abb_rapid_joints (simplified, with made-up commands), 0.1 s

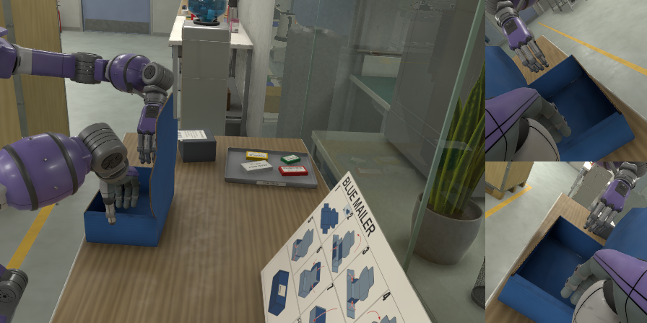R joints 96 52 -65 97 103 -72 -47, 504 -148 111, 0 0 -100, 8 100 0, 50, tips 15 14 125, 21 79 125, 4 79 126, -13 80 122. L joints 99 48 -66 89 106 -75 -55, 519 151 110, 0 -1 -100, 1 100 -1, 51, tips 15 -14 124, 21 -79 125, 5 -79 125, -12 -80 122. Torso joints 384. Base. Camera 715 -982 636, 6 90 -42, 100 -3 8
T_ROB_R: MoveAbsJ [96.3,51.6,-64.5,97.0,102.5,-71.5,-46.6], v10, fine, tool0;
T_ROB_R: g_MoveTo 49.9;
T_ROB_R: Set_thumb [15.2,14.4,124.6];
T_ROB_R: Set_index [21.0,79.2,125.4];
T_ROB_R: Set_middle [3.9,79.3,125.5];
T_ROB_R: Set_ring [-12.6,79.9,121.5];
T_ROB_L: MoveAbsJ [98.7,48.3,-66.3,89.4,106.3,-75.2,-55.4], v10, fine, tool0;
T_ROB_L: g_MoveTo 50.5;
T_ROB_L: Set_thumb [14.9,-13.7,124.4];
T_ROB_L: Set_index [20.8,-79.2,125.4];
T_ROB_L: Set_middle [4.6,-79.3,124.8];
T_ROB_L: Set_ring [-12.4,-79.8,121.9];
Set_torso [384.0];
Set_base [0.0,0.0,0.0];

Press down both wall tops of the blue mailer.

T_ROB_R: MoveAbsJ [96.2,51.7,-64.5,96.8,102.5,-71.5,-46.9], v10, fine, tool0;
T_ROB_R: g_MoveTo 50.2;
T_ROB_R: Set_thumb [14.8,13.6,124.3];
T_ROB_R: Set_index [21.0,79.0,125.5];
T_ROB_R: Set_middle [3.8,78.9,125.3];
T_ROB_R: Set_ring [-12.5,79.5,121.6];
T_ROB_L: MoveAbsJ [98.7,48.3,-66.3,89.5,106.2,-75.1,-55.4], v10, fine, tool0;
T_ROB_L: Set_thumb [15.2,-13.7,124.5];
T_ROB_L: Set_index [20.7,-78.6,125.2];
T_ROB_L: Set_middle [4.6,-79.4,124.8];
T_ROB_L: Set_ring [-12.4,-80.0,121.9];
Set_base [0.2,0.0,0.0];
